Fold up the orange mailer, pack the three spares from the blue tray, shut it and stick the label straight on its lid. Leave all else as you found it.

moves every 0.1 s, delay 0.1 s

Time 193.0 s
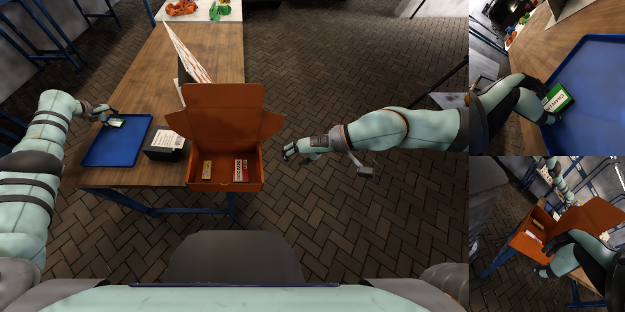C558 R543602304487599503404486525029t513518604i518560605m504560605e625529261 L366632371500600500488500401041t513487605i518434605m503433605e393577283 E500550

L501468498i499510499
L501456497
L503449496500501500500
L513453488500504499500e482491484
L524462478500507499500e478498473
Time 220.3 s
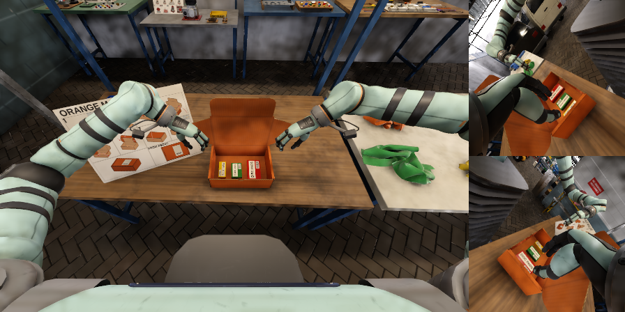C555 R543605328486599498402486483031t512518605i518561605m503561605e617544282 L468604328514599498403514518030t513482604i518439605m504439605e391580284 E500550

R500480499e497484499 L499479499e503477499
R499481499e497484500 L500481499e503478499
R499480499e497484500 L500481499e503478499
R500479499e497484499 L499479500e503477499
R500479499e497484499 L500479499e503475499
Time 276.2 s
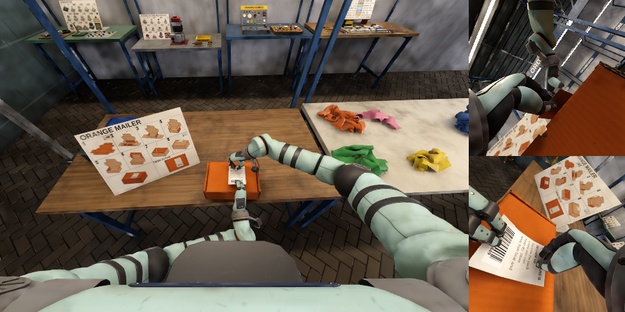C551 R502654350500600500406500535006t513530604i518549605m503549605e577593298 L503651328484540590497591459000t514465604i518457605m505457605e445626254 E500550

hold
Lt502487495i499510496m499506497
Lt500496499i500503499m500502499
Lt500501500i500499500m500499500
Rt500499500 Lt500501500i500498500m500498500
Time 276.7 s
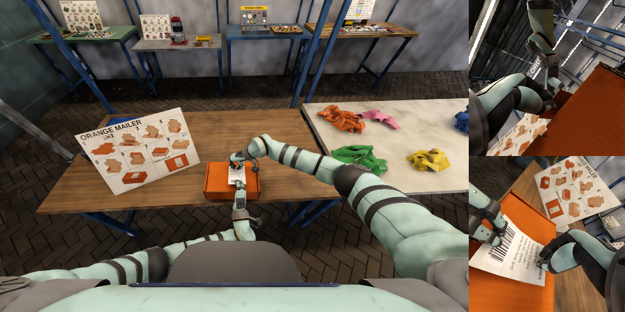C551 R502654351500600500406500535006t513530604i518549605m503549605e577593298 L503651328484540590497591459000t514466605i518457605m504457605e445626255 E500550

Lt500502500i500498500m501498500
Lt500502500i500498500m501497500
Rm500501501 Lt500506500i500494500m501494500
Lt499510500i500492500m499492500
Lt499511499i499493500m499493500
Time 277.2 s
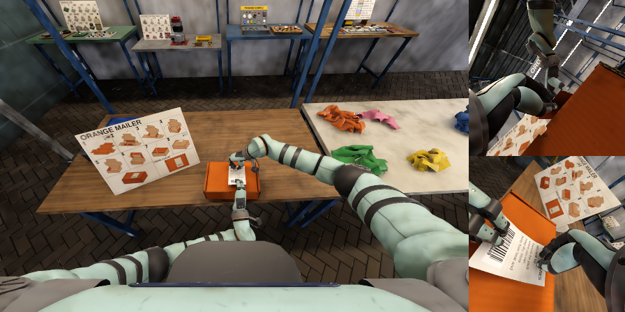C551 R502654351500600501406500535006t513530604i518548605m503548605e577593298 L503651328484540590497591459006t514470604i518452605m505451605e445626255 E500550

Ri500501501 Lt498509499m498496500
Lt498506499i500498500m499498500
Rm500502501 Lt498504500i500499500
Ri500502500 Lt498503500
Lt498503501
L499498498t498502501
Rt500500501i500502501 Lt498502501
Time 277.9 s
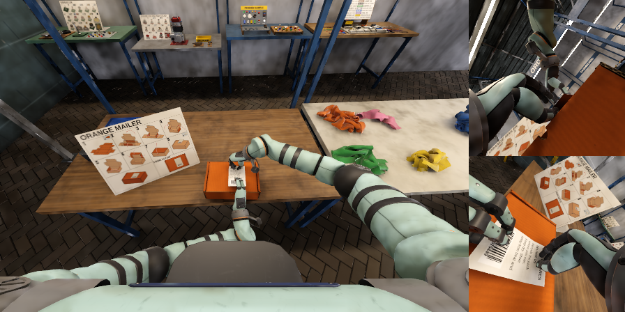C551 R501654351500600501406500535006t513530604i518548605m503548605e577593298 L503651328484540590497591459020t513478604i518446605m504446605e445626255 E500550

R500503499 Lt498500500
hold
Rm500502501 Lt498499500
L499499498t498498500e500499502
Ri501502500 L500499496t501497500e500500501
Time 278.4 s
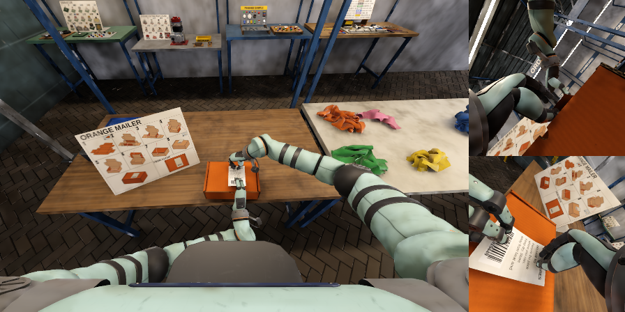C551 R501654351500600501406500535006t513530605i518549606m503549605e577593298 L503651328484540590497591459021t512479604i518446605m504446605e445626255 E500550

Rt500498500 L500498493e499501497
L500498491e498502495
L499497489e498502494
Ri500501500 L499497488e497502493
L499498491e499502495
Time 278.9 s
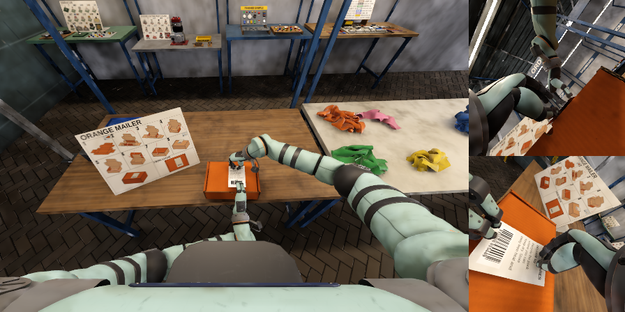C551 R501654351500600501406500535007t513530605i518550605m504549605e577593298 L503651325484540590497591459018t512476604i518446605m504446605e444627253 E500550

Ri499501500 L499499495
hold
hold
hold
Ri500500501
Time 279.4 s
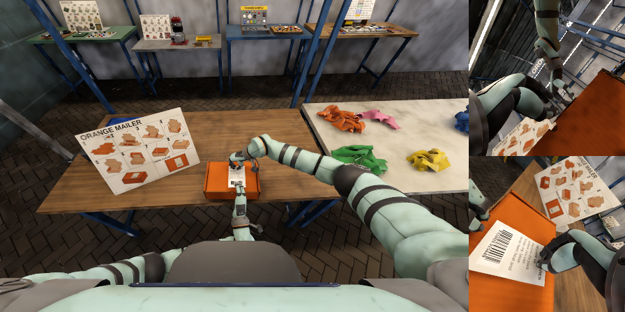C551 R501654351500600501406500535007t513530605i517550605m504549605e577593298 L503651322484540590497591459018t512476604i518446605m504446605e443627251 E500550

Ri500499501
L499498500
Rt500499500
hold
Ri501501500
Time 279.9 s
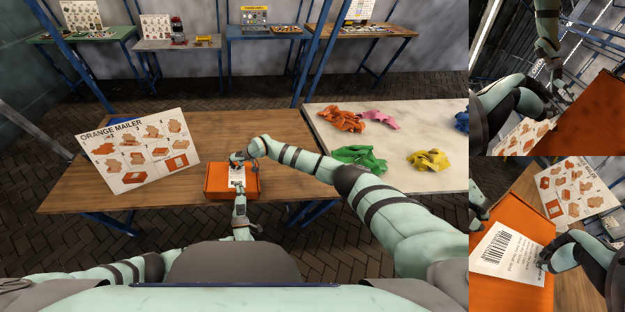C551 R501654351500600501406500535007t513529605i517548606m504549605e577593298 L503650322484540590497591459018t512476604i518446605m504446605e443627251 E500550

hold
R501502498 L499498498
R501496498i500501500 L495494492
R501488496499501500500t500497500i500504500m499504501 L488491487t500503500i500496500m500497500
R500484486500504500500t500492500i500509500m500509500 L471492489t500509500i500491500m500491500
R500485475500508500500t500487500i500513500m500512499 L456493493t500514500i500486500m500486500
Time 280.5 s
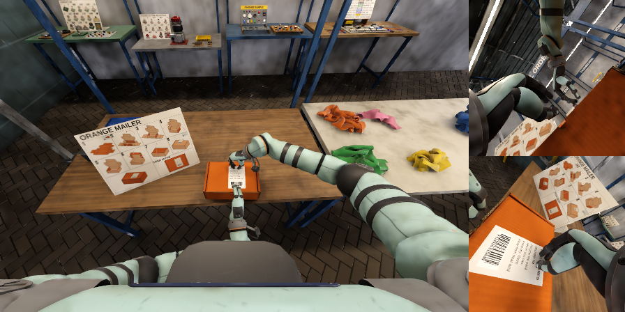C551 R502651349500600500407500537012t513527605i518551606m503552606e578592297 L499648318484540590497591459021t512478604i518444605m504444605e439628249 E500550

R500490471499511500500t500485500i500515500m500514499 L449493496500501500500t500517500i500483500m500483500e449493496
R500497473499513500500e511514485 L448492499498504499500t500514500i500486500m500486500e444487501
R499509480500512500500e502527478 L451492504495508499500e440479505
R499519487500509500500e493533475 L456490509493512499500e440472510
R500519494500505500500e492525480 L460489511491513498500e443465513
